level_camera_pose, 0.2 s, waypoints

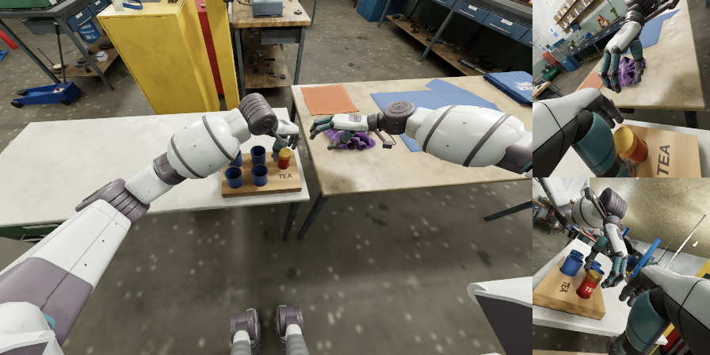R 231 524 525, -44 89 14, -85 -46 25, 72, tips 22 12 153, 30 104 154, 6 104 154. L 72 527 471, 0 100 0, -70 0 -72, 76, tips 21 -10 153, 30 -106 154, 6 -106 154. Base. Camera 1444, 0 84 55, 100 0 0
R558631381456589514415454525072t500500500i500500500m500500500 L518632368500600500430500428076t500500500i500500500m500500500 B500500500

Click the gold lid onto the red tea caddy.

R558623379456589514415454525073i500501500 L517618368499600500430500428075
